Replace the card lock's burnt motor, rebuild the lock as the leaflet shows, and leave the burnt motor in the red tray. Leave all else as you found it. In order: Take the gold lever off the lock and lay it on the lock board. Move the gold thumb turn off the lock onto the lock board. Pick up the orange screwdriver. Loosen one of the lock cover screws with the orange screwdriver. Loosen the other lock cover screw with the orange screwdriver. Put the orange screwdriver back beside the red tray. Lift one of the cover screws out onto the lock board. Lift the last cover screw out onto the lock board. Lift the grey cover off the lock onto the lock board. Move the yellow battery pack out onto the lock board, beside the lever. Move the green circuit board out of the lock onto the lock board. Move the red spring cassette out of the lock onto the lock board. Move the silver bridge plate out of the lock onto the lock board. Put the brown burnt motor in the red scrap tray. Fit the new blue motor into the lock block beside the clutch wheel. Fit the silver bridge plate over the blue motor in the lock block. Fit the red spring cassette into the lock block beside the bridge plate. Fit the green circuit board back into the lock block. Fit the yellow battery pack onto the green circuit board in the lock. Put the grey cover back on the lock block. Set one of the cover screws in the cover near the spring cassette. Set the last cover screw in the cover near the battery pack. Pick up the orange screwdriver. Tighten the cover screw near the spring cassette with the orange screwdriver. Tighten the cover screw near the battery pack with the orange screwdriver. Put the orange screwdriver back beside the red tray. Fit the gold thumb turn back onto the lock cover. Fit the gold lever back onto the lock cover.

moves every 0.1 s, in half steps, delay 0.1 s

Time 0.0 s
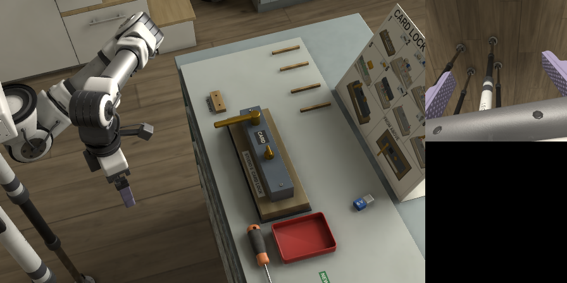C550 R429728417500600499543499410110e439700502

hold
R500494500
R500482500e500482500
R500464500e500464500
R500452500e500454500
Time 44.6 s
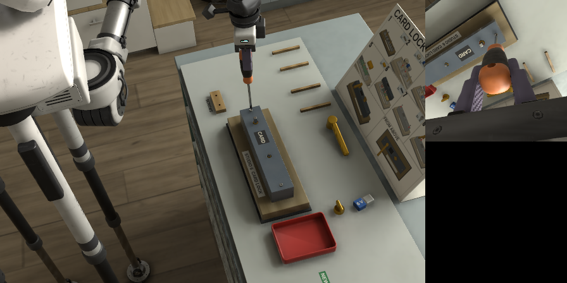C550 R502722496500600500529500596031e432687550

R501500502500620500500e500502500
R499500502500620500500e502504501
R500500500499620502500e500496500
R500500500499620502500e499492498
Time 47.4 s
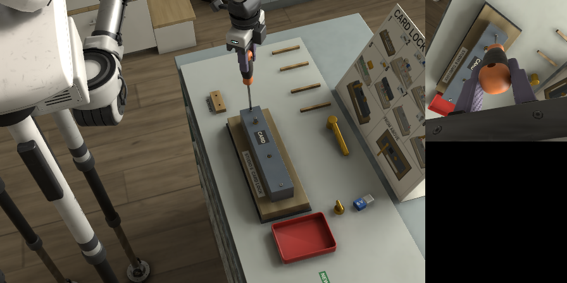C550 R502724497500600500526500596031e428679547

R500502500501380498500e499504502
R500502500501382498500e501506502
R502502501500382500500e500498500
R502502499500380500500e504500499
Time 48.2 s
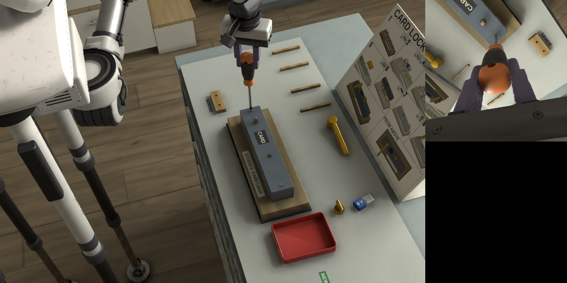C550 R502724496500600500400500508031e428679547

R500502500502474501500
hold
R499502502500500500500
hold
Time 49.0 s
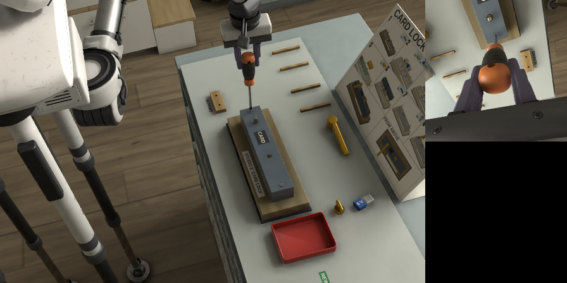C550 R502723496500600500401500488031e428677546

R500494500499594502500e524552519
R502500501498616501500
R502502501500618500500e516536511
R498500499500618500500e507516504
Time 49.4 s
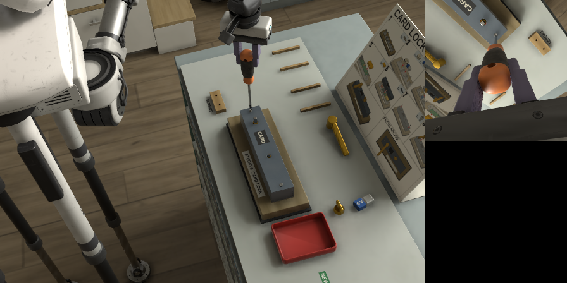C550 R502722496500600500415500552031e432687549

R498498499500620500500e501506502
R500500500500620500500e498498499
R499500502499618502500e496496499
R499500502499618502500e498498499
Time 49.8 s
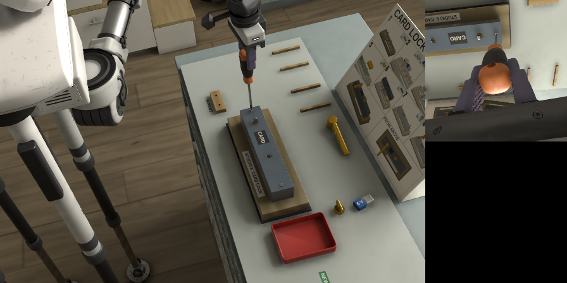C550 R502722496501600500486500599031e432687550

R500498500498620499500e496494499
R500500500498620499500e501508502
R500500500500620500500e504506501
R502500501500620500500e501496498
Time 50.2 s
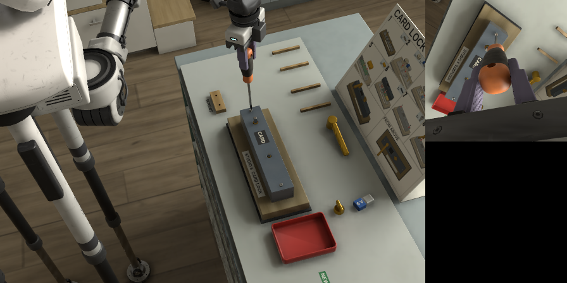C550 R502722497501600499567500574031e432688550

R502500501499620502500e501494498
R500500500499618502500e502500499
R500500500500618500500e500500500
R500498500500620500500e502502501
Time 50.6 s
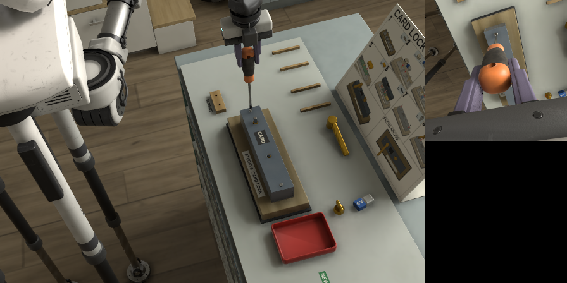C550 R502722497500600499600500496031e432687550

R500498500500620500500e502500501
R502500501500620500500e499492498
R502500501500620500500e504502499
R501500498499618502500e504502499
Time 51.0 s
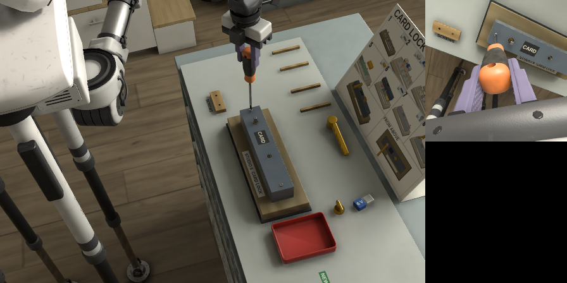C550 R502722497500600500560500420031e433687550

R501500498499610502500e504500499
R500508500500570500500e498500501
R500514500501520498500e493500502
R498512501500456500500e485480496
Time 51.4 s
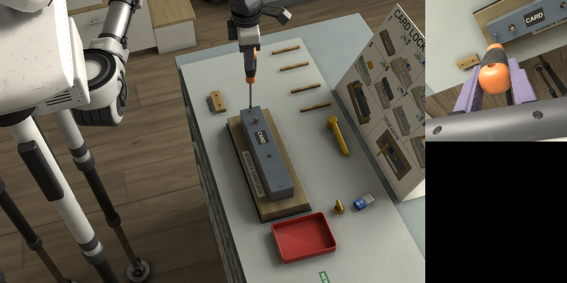C550 R502723496500600500501500400031e433687550

R498504501500408500500e479458488
R499502502500386500500
R500502500500380500500e488474490
R500502500499380502500e500500500
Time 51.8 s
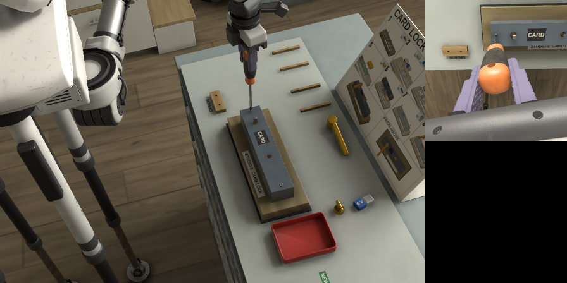C550 R502724497500600500562499421031e428680547

R500502500500380500500e496494499
R498502499500380500500e496496499
R498502499500380500500e498502501
R500502500500380500500e498500501
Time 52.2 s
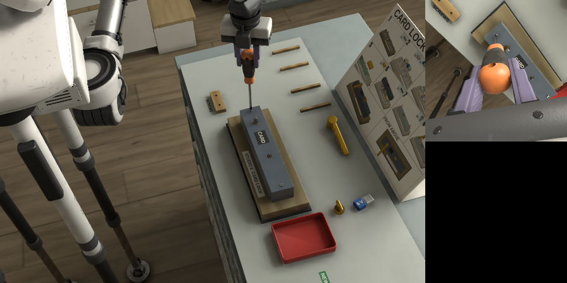C550 R502724497501600500600499497031e428679547

R500502500498380499500e498502501
R499502498500382500500e501506502
R499502498500382500500e499504502
R501502498500380500500e498500501
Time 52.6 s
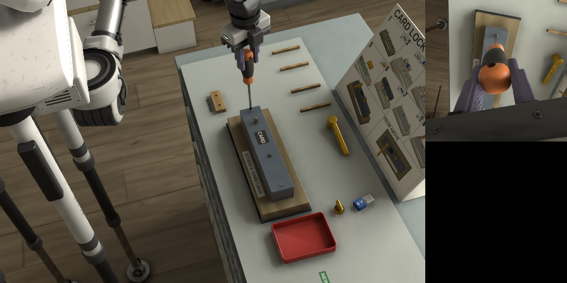C550 R502724497500600500566500575031e428679547

R500502500500380500500e499506504
R501502498501382498500e501506502
R501502498501382498500e498498499
R501502498501380498500e502502501
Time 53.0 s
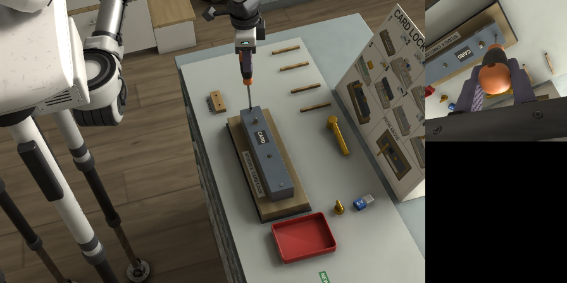C550 R502724496501600500485500599031e428679547

R502502501500380500500e503506503
R502502501500382500500e500500500
R502502501500382500500e500500500
R500502500502380499500e499494498
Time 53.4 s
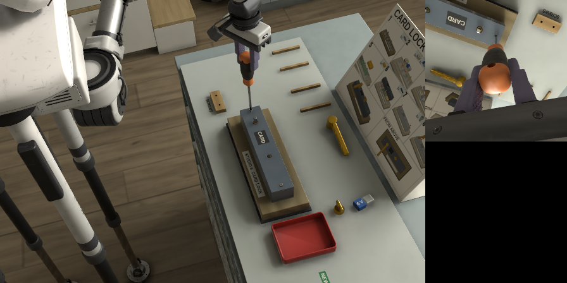C550 R502724496500600500414500552031e428679547

R502502501502380501500e504500501
R502502501500380500500e495486495
R502502501500388500500
R500502500502430501500
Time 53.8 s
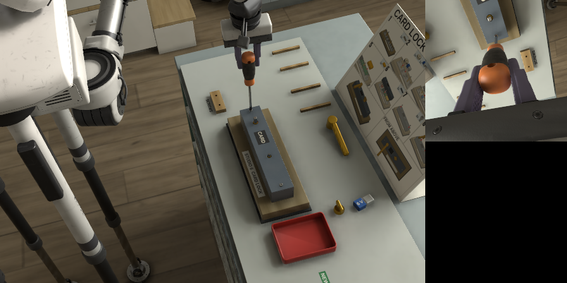C550 R502723496500600500406500467031e427675546

R500502500502474501500
hold
hold
R499496502500508500500
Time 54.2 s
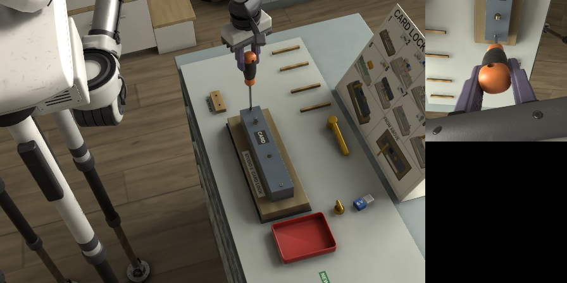C550 R502723496500600500415500448031e426673545

R500486500502514501500
R500478500
R501474498500510500500
R504480487500536500500e519516505
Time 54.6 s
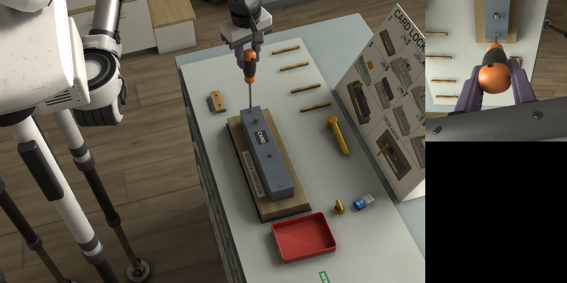C550 R502720496500600501411500454031e426673544

R508486473499568502500
R512490464499594502500
R514490458499608502500
R513494454500614500500e566546502
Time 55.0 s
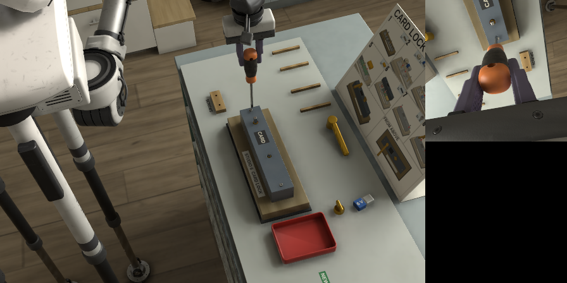C550 R504718491500600500400500496031e434678545

R513498454500616500500e567546498
R512502456499616502500e551518489
R512502456499616502500e540500484
R510502455498616501500e536498483
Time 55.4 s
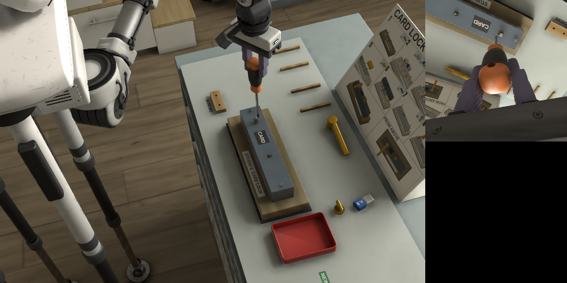C550 R507717481500600501439499579031e449684543

R510502455498616501500e540504482
R512504456498614501500e539500480
R512504456498616499500e541504478
R510502455500616500500e540500476
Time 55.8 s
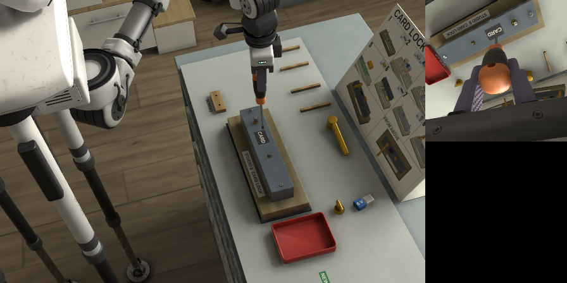C550 R509718471499600500520500598031e457685539

R510502455500616500500e540504476
R510502455499616502500e538500475
R510504455498616501500e539504473
R512504456498616501500e535498472
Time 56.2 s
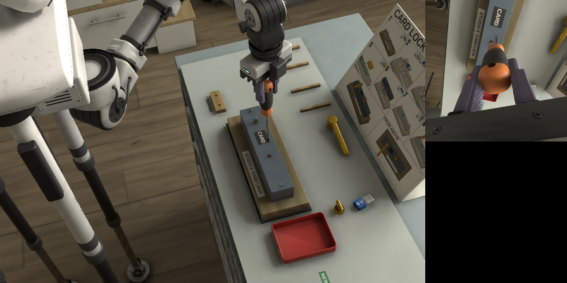C550 R511718462500600500587500549031e466685534

R512502458499616502500e537504471
R512500458500616500500e533498472
R510504455498616499500e533502470
R510504455499616502500e531498469
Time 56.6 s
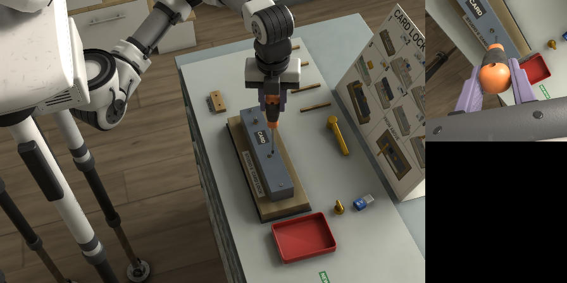C550 R514719452500600500594500466031e473685528

R512504458499616502500e538512467
R512502458500616500500e530498467
R512502458500614500500e530504467
R510500457499612502500e526494466
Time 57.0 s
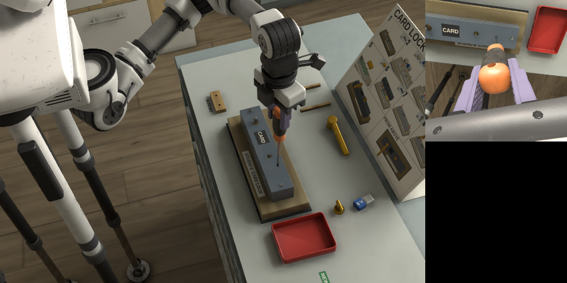C550 R516720443500600501536501407031e480686520

R511502460499608502500e526500468
R509502467500588500500e524510474
R506502477498564499500e516506482
R503500488498534499500e505496491
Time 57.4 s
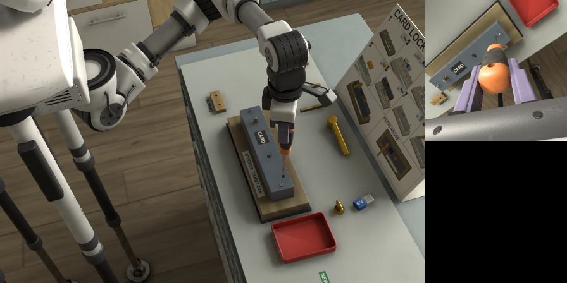C550 R518720435500600501467500406031e485687515

R501500496500512500500e501496496
hold
hold
hold
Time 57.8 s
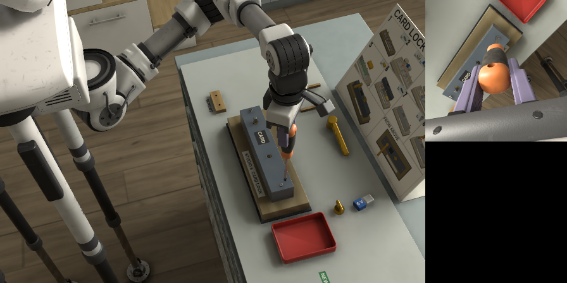C550 R519720434500600500458500409031e485687514

R494500500
R489502501
R489504501
R489504501
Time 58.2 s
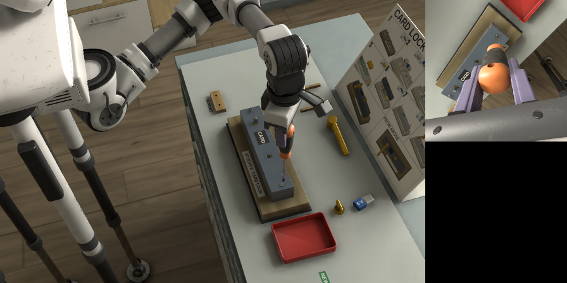C550 R517721434500600500458500409031e485687515

R492506500
R498508499
R500510500
R500512500
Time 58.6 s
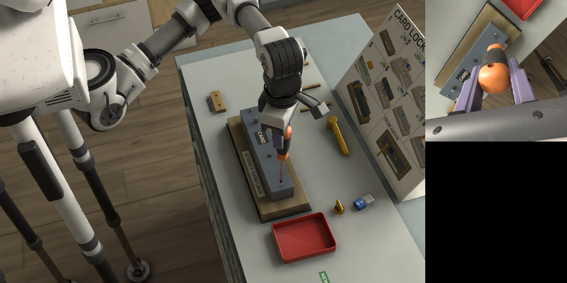C550 R516722434500600500458500409031e484687515

R500512500
R500510500
R500508500
R500500500
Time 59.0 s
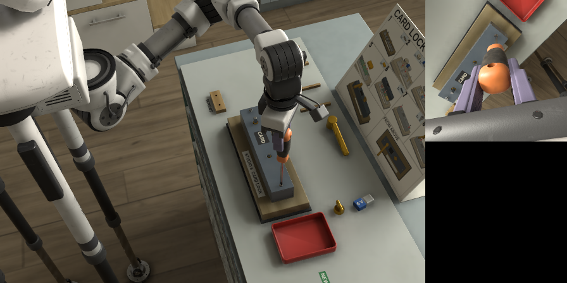C550 R516724434500600500458500409031e485688516

hold
hold
hold
hold
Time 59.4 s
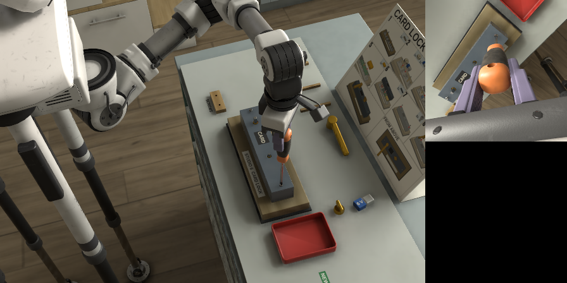C550 R516724434500600500458500409031e485688516

hold
R500502500
R500504500499492502500
R499504502500452500500
R499504502500408500500
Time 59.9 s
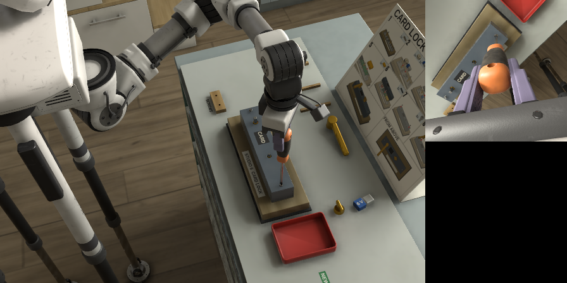C550 R517724434500600500463500407031e485688516

R499506502500384500500
R499506502500380500500
R500504500502380501500e490480499
R500504500500380500500e500500500
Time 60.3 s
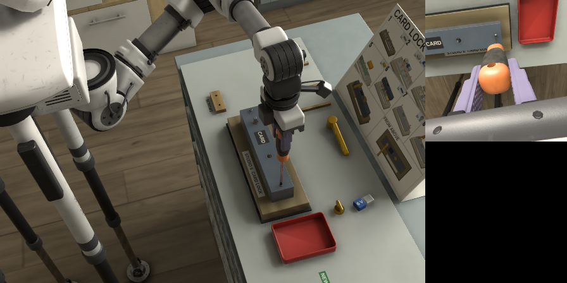C550 R516724434500600500553500415031e480680516

R498502501500380500500e498498501
R498502501500380500500e501506504
R498502499500378500500e499500502
R500502500500378500500e500500500
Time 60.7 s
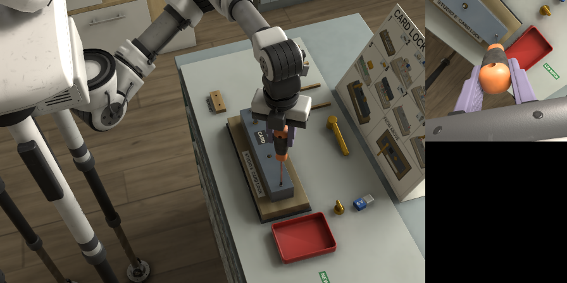C550 R516724435500600500599500487031e480680516

R498502499500380500500e499502502
R498502499500380500500e499502502
R498502499500380500500e502504501
R500502500500380500500e498496499
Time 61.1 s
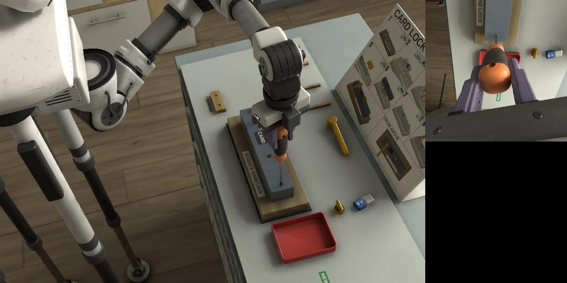C550 R516724435500600500573500569031e480680516

R501502498500382500500e502502501
R501502498500380500500e500500500
R501502498500380500500e500502500
R500504500500380500500e502504501
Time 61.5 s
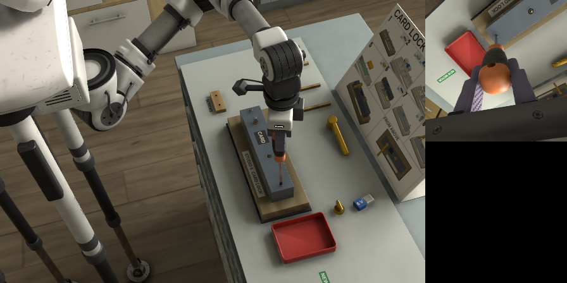C550 R516724434500600500493500600031e480679516

R500502500501380498500e500498500
R501502498501380498500e502504499
R501504498502380501500e501498498
R502504501500390500500e502504499
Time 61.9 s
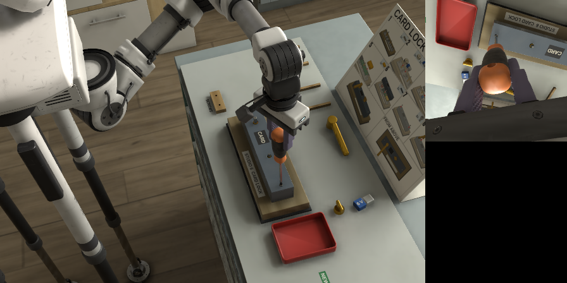C550 R516724434500600500419500558031e480679516

R500504500500430500500
Re504508501
hold
hold
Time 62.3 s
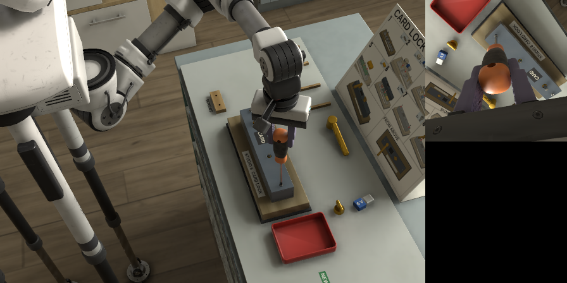C550 R516724434500600500405500531031e481680516

R500494500500500500500
R500488500500508500500
R500488500499548502500
R500494500499594502500
